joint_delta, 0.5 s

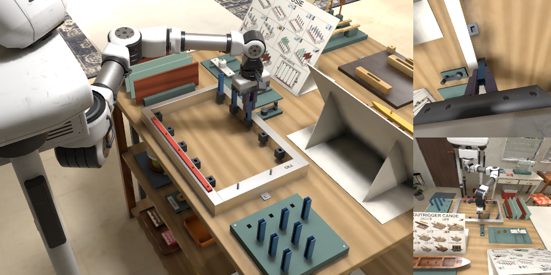R joints -57 98 95 85 82 85 63, 800 141 96, 0 0 -100, -100 1 0, 13. Torso joints 616. Base. Camera 87 -824 992, 38 66 -65, 86 -50 0

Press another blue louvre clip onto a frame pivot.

R500502498500498502500511 B500500500
